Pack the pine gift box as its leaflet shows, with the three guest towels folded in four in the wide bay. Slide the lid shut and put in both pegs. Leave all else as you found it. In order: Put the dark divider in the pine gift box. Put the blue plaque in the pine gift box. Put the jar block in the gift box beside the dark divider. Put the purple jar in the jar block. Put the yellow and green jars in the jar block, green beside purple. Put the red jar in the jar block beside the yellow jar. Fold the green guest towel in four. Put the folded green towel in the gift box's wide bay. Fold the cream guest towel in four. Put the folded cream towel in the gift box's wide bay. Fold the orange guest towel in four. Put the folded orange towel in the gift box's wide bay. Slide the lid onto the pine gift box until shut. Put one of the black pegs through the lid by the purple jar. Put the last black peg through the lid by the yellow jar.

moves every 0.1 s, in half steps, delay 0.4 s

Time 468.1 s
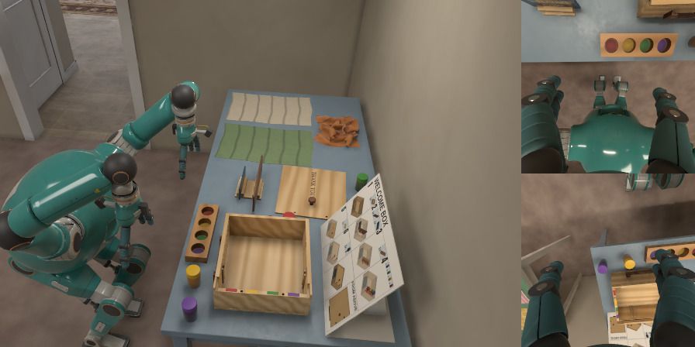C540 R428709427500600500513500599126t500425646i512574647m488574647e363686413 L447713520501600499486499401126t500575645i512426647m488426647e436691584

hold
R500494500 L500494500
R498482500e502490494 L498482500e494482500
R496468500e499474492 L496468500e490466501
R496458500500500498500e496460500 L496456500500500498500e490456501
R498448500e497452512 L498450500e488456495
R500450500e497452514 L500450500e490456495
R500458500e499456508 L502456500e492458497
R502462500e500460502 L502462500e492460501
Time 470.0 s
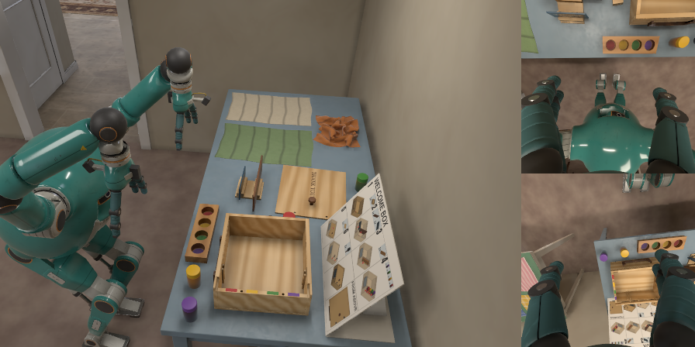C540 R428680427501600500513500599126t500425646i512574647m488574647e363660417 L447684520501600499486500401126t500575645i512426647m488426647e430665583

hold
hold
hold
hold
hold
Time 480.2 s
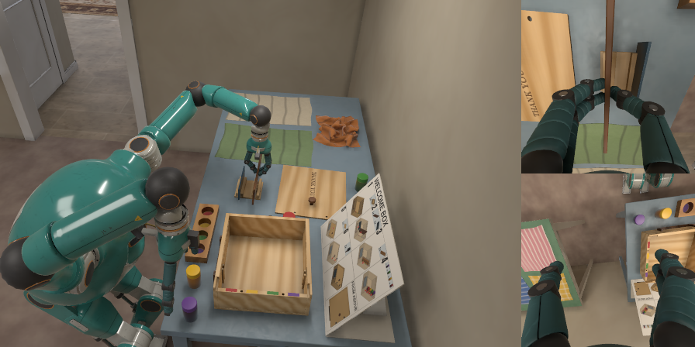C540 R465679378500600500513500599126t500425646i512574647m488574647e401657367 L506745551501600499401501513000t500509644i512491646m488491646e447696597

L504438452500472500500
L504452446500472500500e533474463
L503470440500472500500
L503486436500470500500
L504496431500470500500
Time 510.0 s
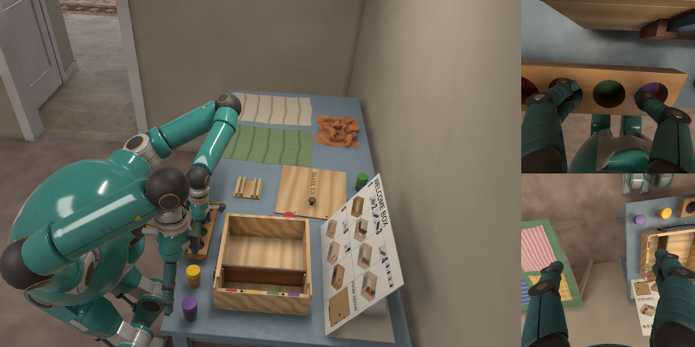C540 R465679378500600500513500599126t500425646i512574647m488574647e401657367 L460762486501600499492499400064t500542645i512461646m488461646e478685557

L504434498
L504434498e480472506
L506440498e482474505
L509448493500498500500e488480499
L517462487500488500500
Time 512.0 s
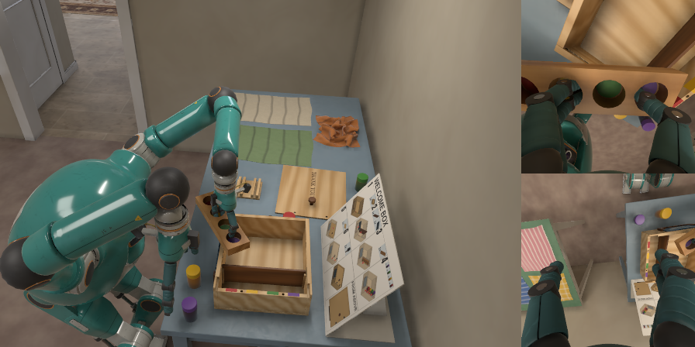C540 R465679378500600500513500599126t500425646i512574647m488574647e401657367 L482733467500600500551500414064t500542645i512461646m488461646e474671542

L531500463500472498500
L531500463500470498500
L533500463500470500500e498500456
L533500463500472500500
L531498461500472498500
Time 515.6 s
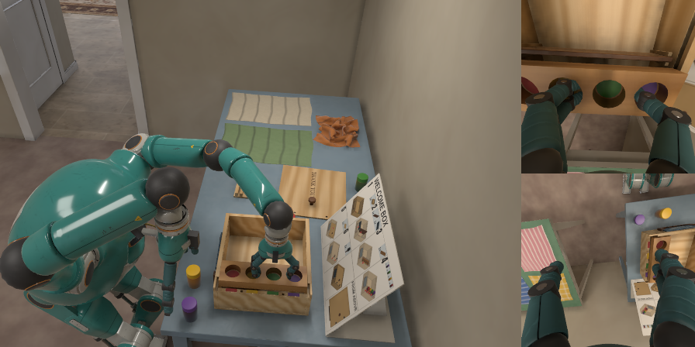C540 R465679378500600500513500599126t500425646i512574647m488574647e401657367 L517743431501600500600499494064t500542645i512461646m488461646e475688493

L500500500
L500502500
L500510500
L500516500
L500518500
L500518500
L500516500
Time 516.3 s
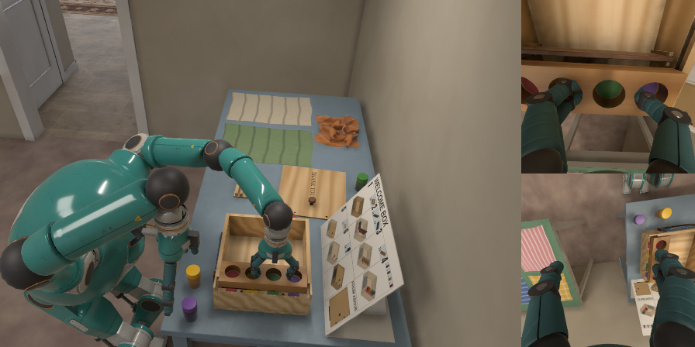C540 R465679378500600500513500599126t500425646i512574647m488574647e401657367 L517744431501600500600499494064t500542645i512461646m488461646e475688493

L500516500
L500512502
hold
hold
L500500502
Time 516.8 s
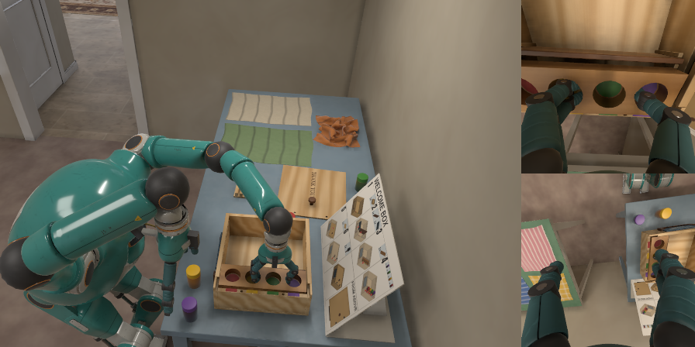C540 R465679378500600500513500599126t500425646i512574647m488574647e401657367 L517749431500600500600500494064t500543645i512461646m488461646e476690494

L500496502
L500494502496498496500
L500492502492498497500
hold
hold
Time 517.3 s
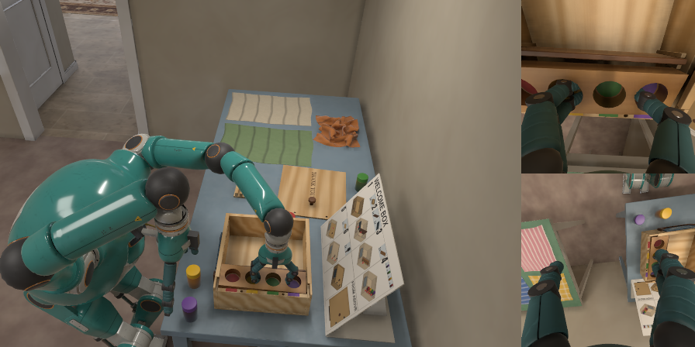C540 R465679378500600500513500599126t500425646i512574647m488574647e401657367 L516749431499600500600501494064t500543645i512461646m488461646e476691493

hold
L502498498
hold
L502500498
hold
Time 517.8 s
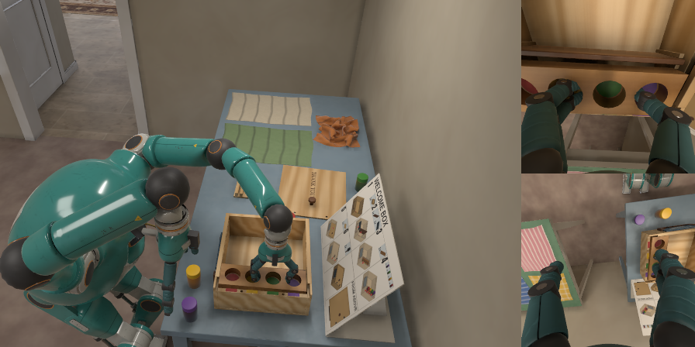C540 R465679378500600500513500599126t500425646i512574647m488574647e401657367 L516748431500600497600500494064t500543645i512461646m488461646e477689497

L500502500498500498500
L500506500498500496500
L500508500500500496500
L498508500
L498508500500500498500
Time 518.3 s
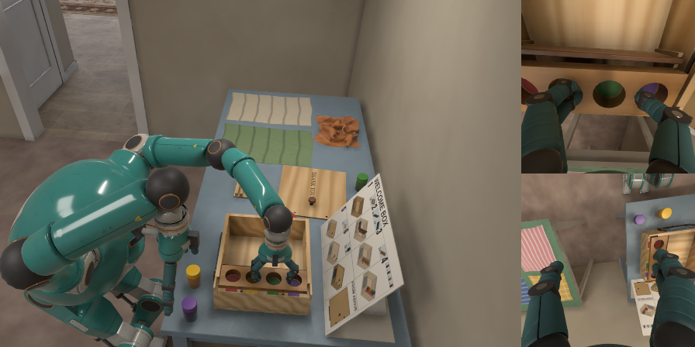C540 R465679378500600500513500599126t500425646i512574647m488574647e401657367 L517748431501600496600499495064t500542645i512461646m488461646e477689496

L500508500
hold
hold
hold
L500504502500500504500
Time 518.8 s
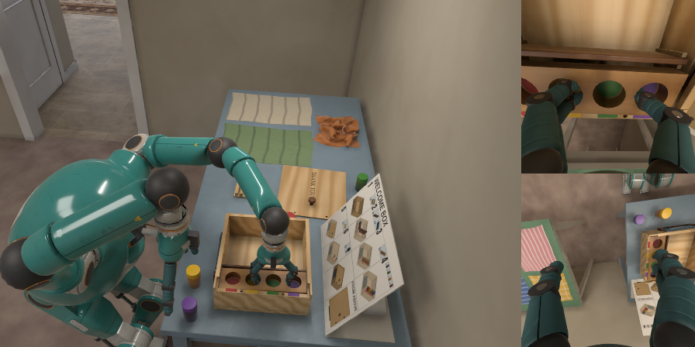C540 R465679378500600500513500599126t500425646i512574647m488574647e401657367 L517751431504600496600496495064t500542645i512461646m488461646e478689498

L498510502
L498518500500500504500
L500524500
L500528500
L498528500
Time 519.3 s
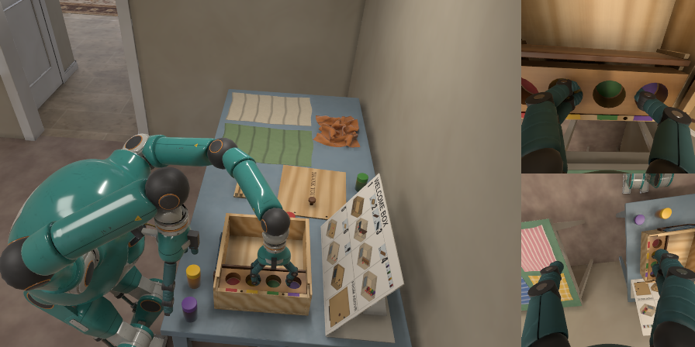C540 R465679378500600500513500599126t500425646i512574647m488574647e401657367 L517752431503600496600497495064t500542645i512461646m488461646e478690498

L498530500
L500530500
L500526500
L500522500
L500512500
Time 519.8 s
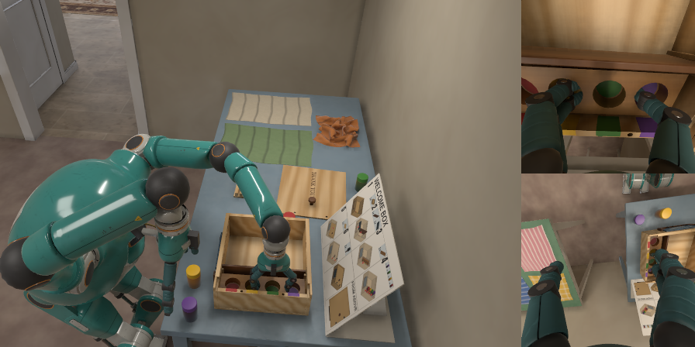C540 R465679378500600500513500599126t500425646i512574647m488574647e401657367 L517759431501600496600498495064t500542645i512461646m488461646e479693498

L498504500
hold
hold
Lt500471494i500523496m500523496
Lt500490499i500508499m500508499
Lt500501500i500499500m500499500
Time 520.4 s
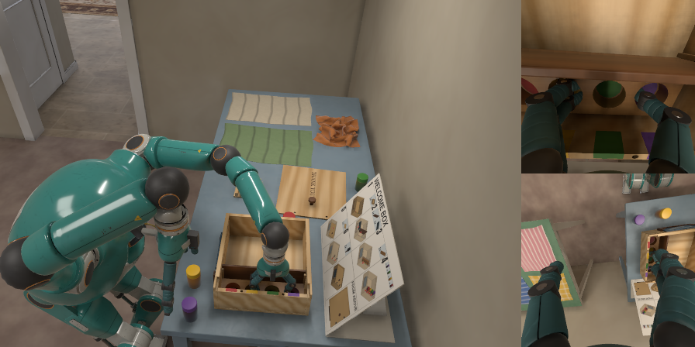C540 R465679378500600500513500599126t500425646i512574647m488574647e401657367 L517764431502600496600498495064t500543645i512461646m488461646e480696498

Lt500502500i500498500m500498500
L500504500t500503500i500497500m500497500
Lt500503500i500496500m500496500
Lt500511500i500487500m500487500
Li500487500
Lt500507500i500490500
Lm500496500
hold
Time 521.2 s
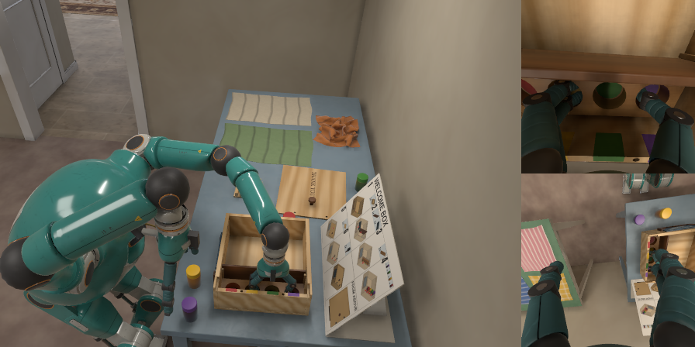C540 R465679378500600500513500599126t500425646i512574647m488574647e401657367 L517765431501600496600498495073t500547645i512457646m488457646e480696498

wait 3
L500498500
L500490500
L500480500
L500476500
L500474500e492480497
L500466500e492478495
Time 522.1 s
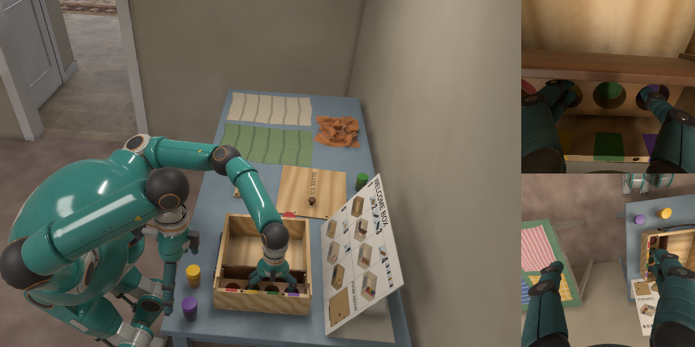C540 R465679378500600500513500599126t500425646i512574647m488574647e401657367 L517765431501600496600498495093t500556645i512446646m488446647e480696498

L500456498
L502446500
L502438500
L500436500
L500436502
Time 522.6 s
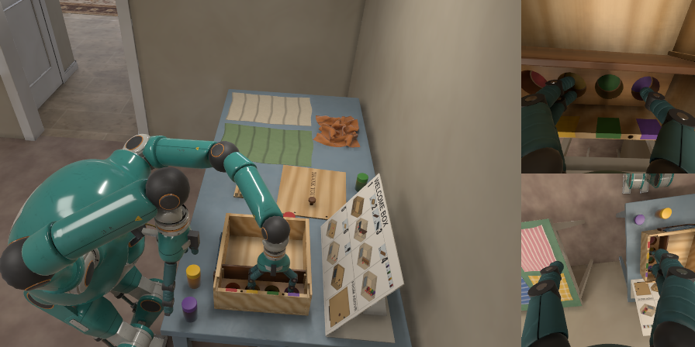C540 R465679378500600500513500599126t500425646i512574647m488574647e401657367 L517758431501600496600498495093t500556645i512446646m488446647e478692497

L501444512502504498500
L500454524502508498500t500499500i500501500
L500464546504518498500
L499472566506526498500m500501500
L499478580506532496500
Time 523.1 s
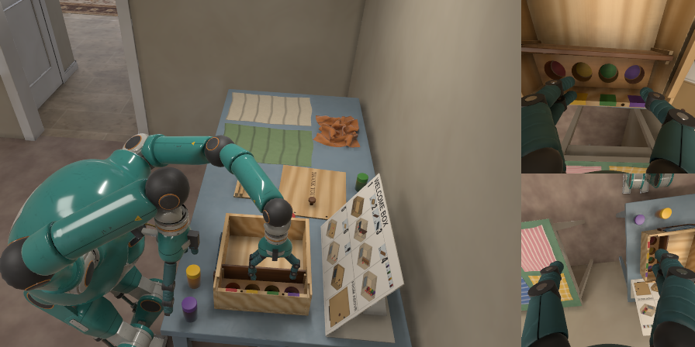C540 R465679378500600500513500599126t500425646i512574647m488574647e401657367 L517741431501600496600498495093t500556645i512446646m488446647e476686496

L499480588506534496500i500501500
L499482590508534495500t500496501i500504501m500503501
L497482589508534495500t500498500i500502500m500502500
L497480591508534495500t500496500i500504500m500504500e493478581
L499480590508534497500t500499500i500501500m500501500e486480579
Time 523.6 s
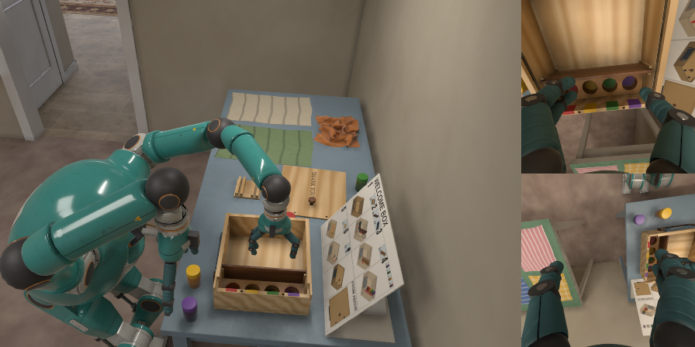C540 R465679378500600500513500599126t500425646i512574647m488574647e401657367 L516732445504600499597495476092t500555645i512446646m488446647e477677510

L499482588508534497500t500497500i500503500m500503500
L497482589508534495500t500502500i500500501m500500499
L497482591508532495500t500501500i500499500m500500499
L499482590508532495500t500501500i500501500m500501500
L499482588506534498500t500499500i500500499m500500501
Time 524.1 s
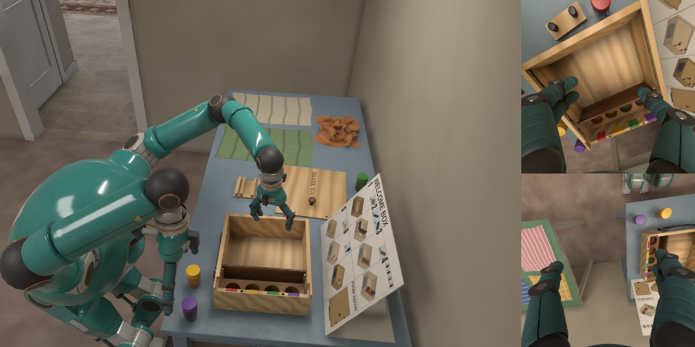C540 R465679378500600500513500599126t500425646i512574647m488574647e401657367 L516727468510599503585493448085t500552645i512450647m488449647e476671534

L497482589508534497500t500499500i500499500m500501501
L497482589508534495500t500498500i500501500
L499480588508534495500t500499500i500501500
L499480586508532495500t500495500i500504500m500503500
L499482582506530496500t500499500i500501500m500501500
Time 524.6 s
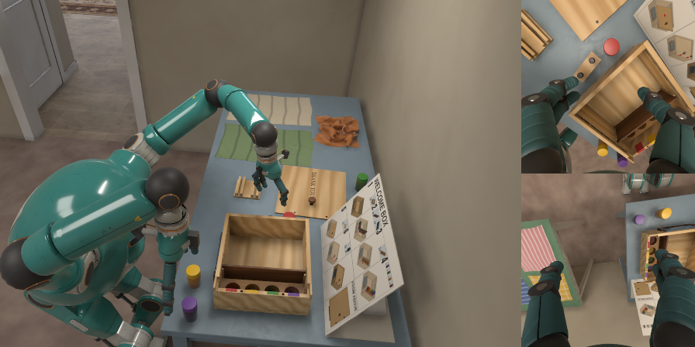C540 R465679378500600500513500599126t500425646i512574647m488574647e401657367 L516722495516599506562494421084t500552645i512451647m488450646e470671556

L498486572506528496500t500496500i500503500m500503500
L499490560506522498500t500501500i500499500m500500499
L499492542504516500500
L500494528502510500500i500499500m500499500
L501496514502506498500e497510510
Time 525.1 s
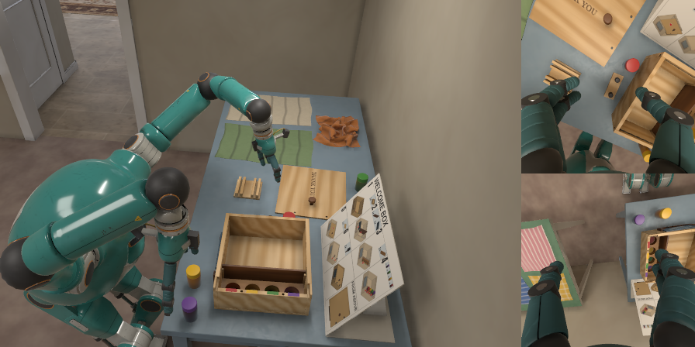C540 R465679378500600500513500599126t500425646i512574647m488574647e401657367 L516716519523597506534497406079t500548645i512452647m488452647e461675575

hold
hold
hold
hold
R500500498500502500500
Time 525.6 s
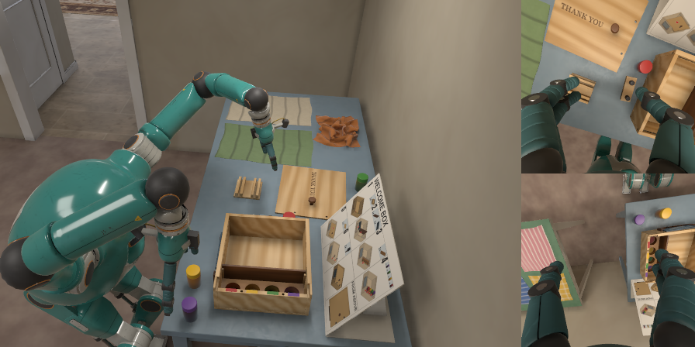C540 R465679378500600500513500599126t500425646i512574647m488574647e401657367 L515714529526597505520500402080t500549645i512452647m488452647e456679583

R498500496500506500500
R495502490500510498500
R491504485502516498500
R488504481502522498500
R488508477502526498500
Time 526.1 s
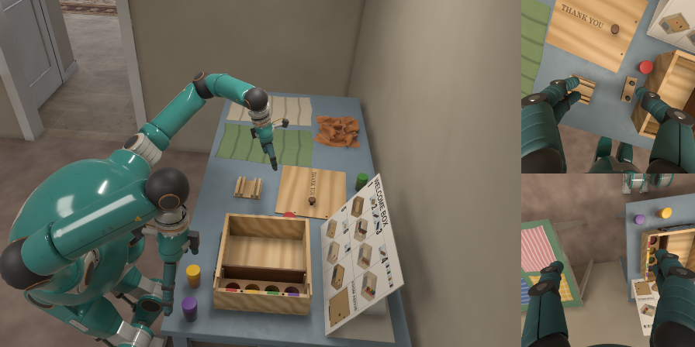C540 R465679377500600500514500599126t500425646i512574647m488574647e401657367 L516714529526596505520500402080t500549645i512452647m488452647e457679583

R486510473502532496500e477510484
R483514469504536498500e472512482
R481516467504540498500e474516478
R483520465506544498500e474520474
R483526465508548497500e473524470
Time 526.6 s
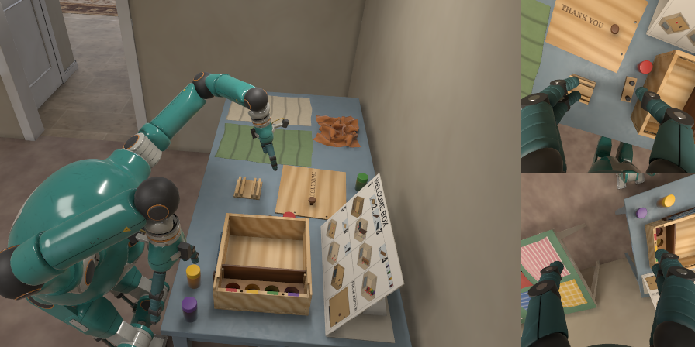C540 R463680373502600501533498594126t500425646i512574647m488574647e397659363 L516715529526596505520500402080t500549645i512452647m488452647e457679583

R485532467508550499500e473528468
R485538469508552501500e477532468
R488544473510554503500e479536468
R492548479512554503500
R497552486512554505500
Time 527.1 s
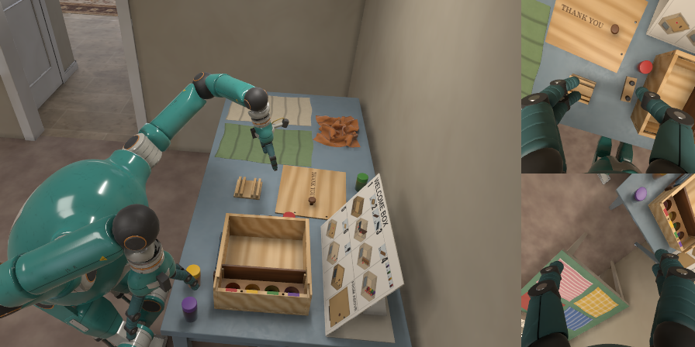C540 R458686364506600505568492572126t500425646i512574647m488574647e390664357 L516714529526596505520500402080t500549645i512452647m488452647e457679583

R502556494513554507500e493544468
R506558502513552507500e501548468
R511560511515552509500e508548469
R514558521513550511500e514546473
R517558531511548513500e522546474
